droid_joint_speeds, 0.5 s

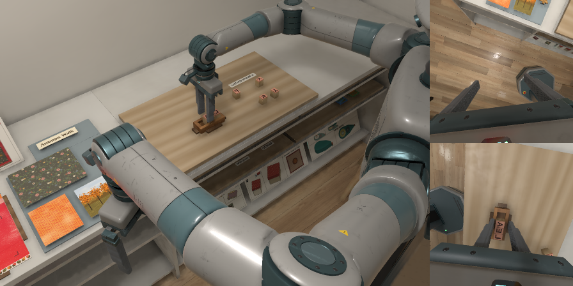R joints 82 25 -87 89 -97 90 0, 653 -104 72, 0 0 -100, 89 -45 0, 40. L joints -19 121 19 108 117 -80 26, 491 485 288, 0 0 -100, 0 -100 0, 128. Torso joints 672. Camera 182 792 996, 30 -62 -73, -90 -43 -1

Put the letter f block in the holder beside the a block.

[0.07, 0.13, 0.02, -0.48, 0.06, 0.01, -1.11, 0.69, 0.00, 0.00, 0.00, 0.00, 0.00, 0.00, 0.00, 0.00, 0.000]
